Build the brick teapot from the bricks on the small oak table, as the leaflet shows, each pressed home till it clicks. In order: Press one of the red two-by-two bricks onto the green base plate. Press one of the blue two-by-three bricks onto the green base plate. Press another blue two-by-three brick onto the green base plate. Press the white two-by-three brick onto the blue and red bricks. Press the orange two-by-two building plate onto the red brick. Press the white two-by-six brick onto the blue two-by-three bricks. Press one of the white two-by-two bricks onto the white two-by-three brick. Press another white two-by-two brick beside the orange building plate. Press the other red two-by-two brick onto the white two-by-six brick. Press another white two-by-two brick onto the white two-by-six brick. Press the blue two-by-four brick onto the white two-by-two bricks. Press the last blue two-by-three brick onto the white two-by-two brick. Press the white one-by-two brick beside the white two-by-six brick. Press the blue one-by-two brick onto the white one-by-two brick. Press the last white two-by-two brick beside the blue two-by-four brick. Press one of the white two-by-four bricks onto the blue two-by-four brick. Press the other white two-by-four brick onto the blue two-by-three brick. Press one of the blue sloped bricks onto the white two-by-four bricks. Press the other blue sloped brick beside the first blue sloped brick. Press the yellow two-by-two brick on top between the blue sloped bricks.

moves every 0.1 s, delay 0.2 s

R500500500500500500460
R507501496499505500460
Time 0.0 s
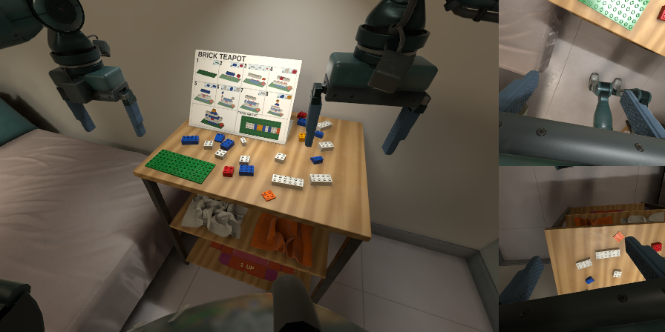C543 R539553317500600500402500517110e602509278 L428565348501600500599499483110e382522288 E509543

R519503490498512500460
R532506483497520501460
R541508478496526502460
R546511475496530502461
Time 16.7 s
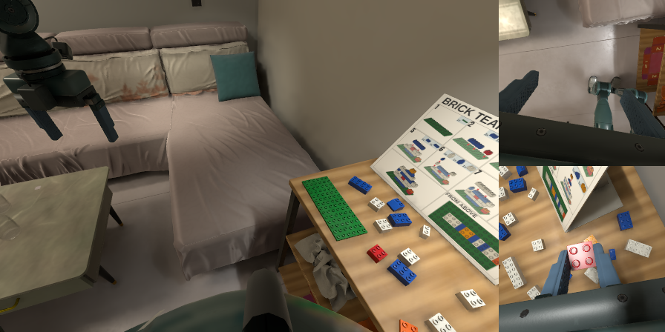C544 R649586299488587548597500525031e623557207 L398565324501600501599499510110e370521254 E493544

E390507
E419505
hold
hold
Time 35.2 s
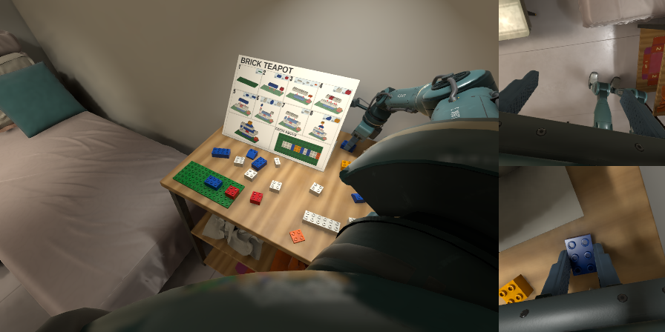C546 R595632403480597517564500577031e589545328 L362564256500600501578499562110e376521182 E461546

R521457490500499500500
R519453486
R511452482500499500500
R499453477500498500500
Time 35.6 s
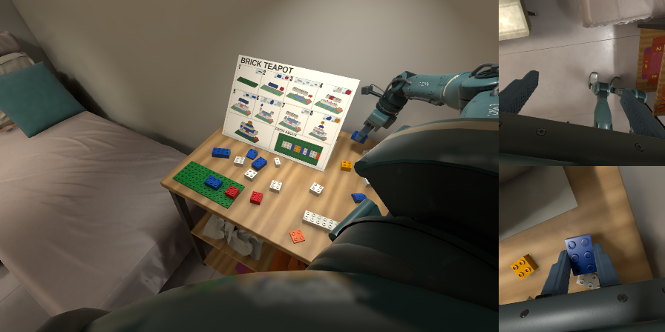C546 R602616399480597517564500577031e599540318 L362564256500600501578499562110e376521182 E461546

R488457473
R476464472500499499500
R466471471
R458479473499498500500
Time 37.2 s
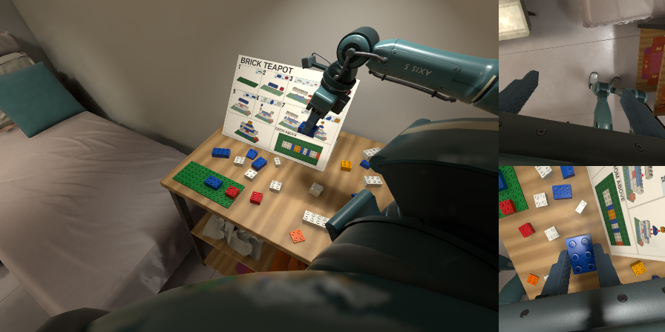C546 R531589368480597515559500581031e602538315 L362564256500600501578499562110e376521182 E461546

R448514500500499501500
R449516500500499501500
R449518500
R450520500500499500500e460501527
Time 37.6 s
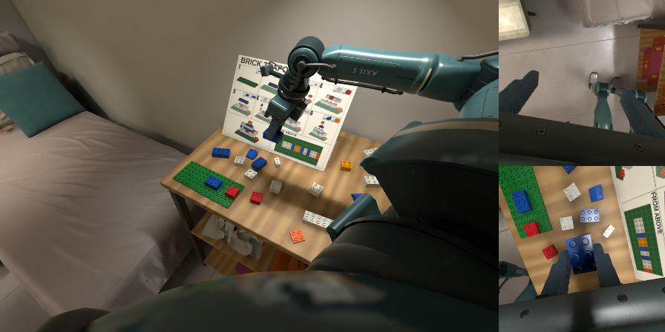C546 R511594368479597515557500582031e588539330 L362564256500600501578499562110e376521182 E461546

R452523499
R453525498501499501500
R454528496500498501500
R455529495
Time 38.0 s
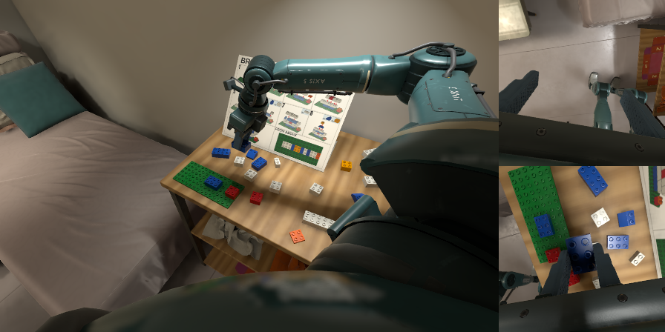C546 R489604369479597514556500583031e569541340 L362564256500600501578499562110e376521182 E461546

R456529495500499500500
R461528495
R467526495
R478522497e476508501
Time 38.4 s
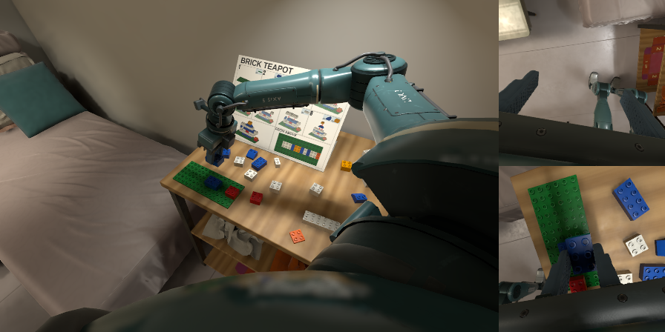C546 R469617367479597514554500584031e550547345 L362564256500600501578499562110e376521182 E461546

R488517499
R495508500500499501500
hold
R501500500500500500500
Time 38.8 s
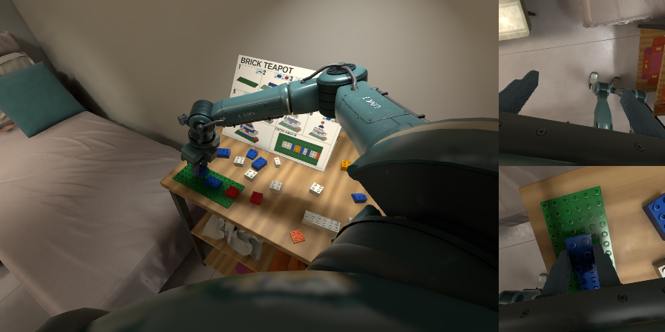C546 R460625366478597514554500584031e542550345 L362564256500600501578499562110e376521182 E461546

hold
hold
R501501499
R502503498501500500500
R502508498
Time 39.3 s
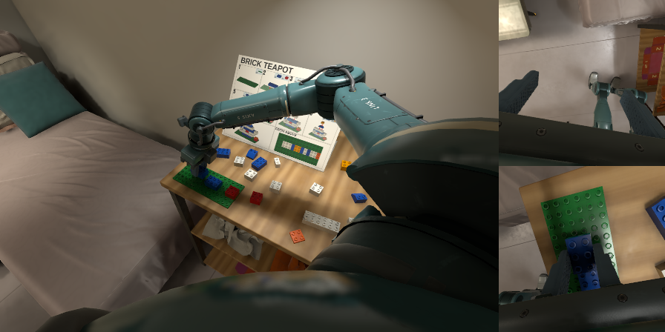C546 R461625366478597514554500584031e543550345 L362564256500600501578499562110e376521182 E461546

R502511499
R501510499
R501507500
R500505500
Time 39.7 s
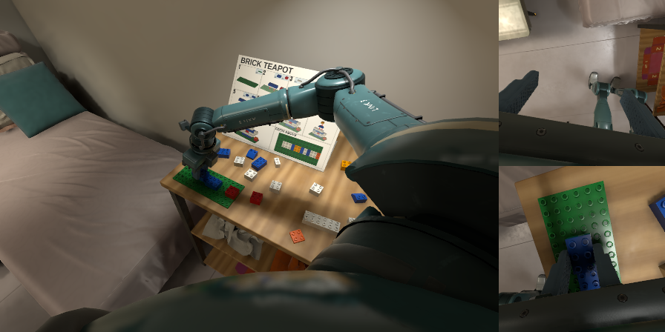C546 R461629365478597515554499584031e543552345 L362564256500600501578499562110e376521182 E461546

R500504500
R501506500
R502510499499500499500
R504513499
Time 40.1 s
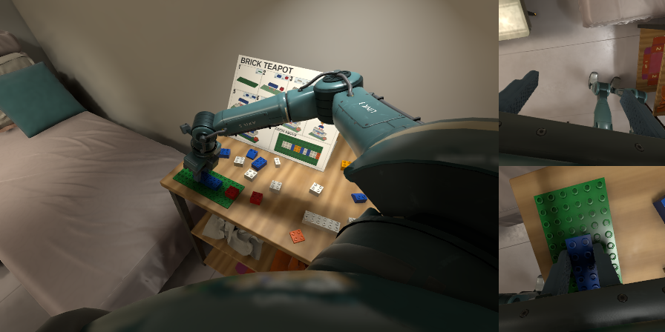C546 R461631365478596515553499584031e543553345 L362564256500600501578499562110e376521182 E461546

R505516499499500498500
hold
hold
R505514499498500497500
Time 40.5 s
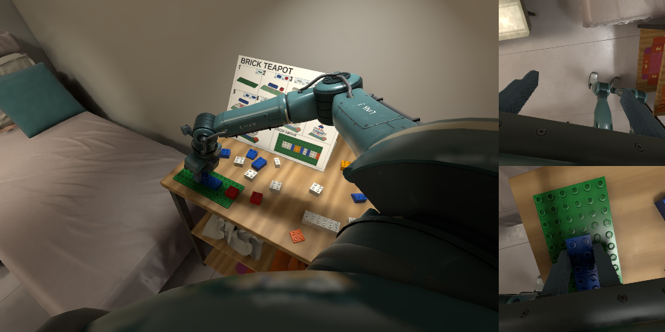C546 R461632366478596515553499585031e543553345 L362564256500600501578499562110e376521183 E461546

hold
hold
R503508499499500498500
R501502500500500499512
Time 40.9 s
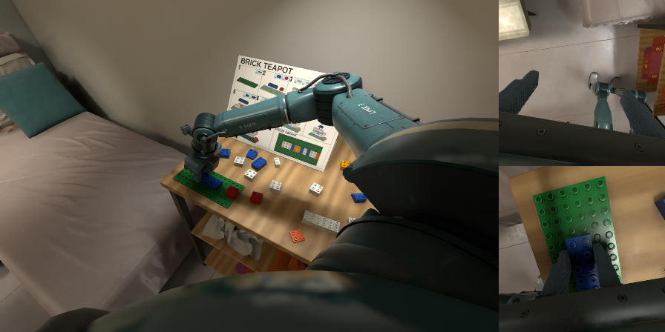C546 R461632366478596514553500585031e542553345 L362564256500600501578499562110e376521183 E461546

R501501500
R499499500500500500500
hold
R500498500
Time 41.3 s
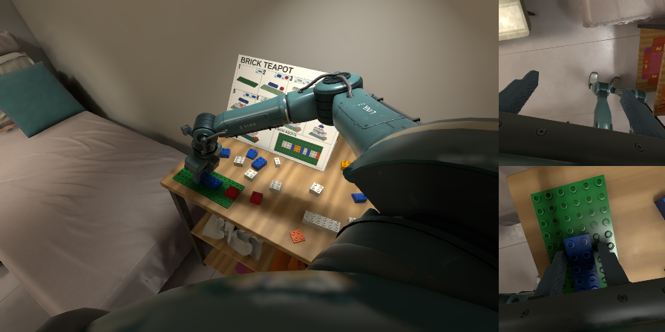C546 R462632365478597514553500585043e543553345 L362564256500600501578499562110e376521182 E461546

R504489500500499499500
R511480500499498499500
R528482499499495498500
R546490498498493497505
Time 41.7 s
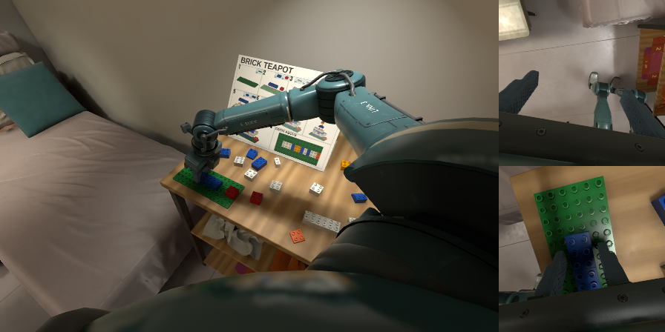C546 R464627365479597514552500585043e546551345 L362564256500600501578499562110e376521182 E461546

R554494499498494497500
R556496498499494497500
R556498498499494497500
R555499498498495497500
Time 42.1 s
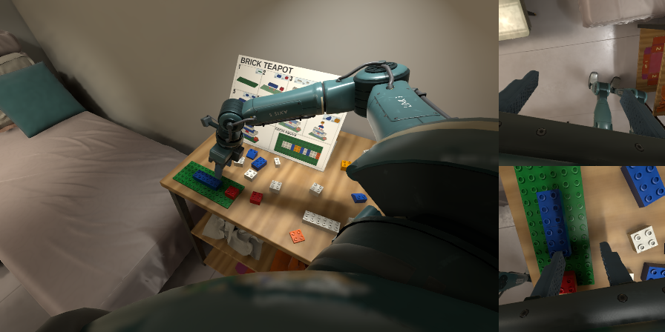C546 R486624364482598510544499590048e565547341 L362564256500600501578499562110e376521182 E461546

R555499498498495497500
R556499499499495497500
R555500499499495498500
R555500499499495498500
